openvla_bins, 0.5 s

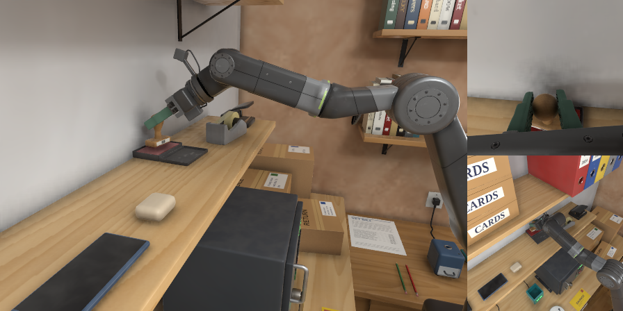R -189 -80 744, -83 50 26, 10 -32 94, 29. Camera 1552, 2 -94 -33

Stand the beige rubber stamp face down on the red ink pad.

128 135 130 128 128 128 0
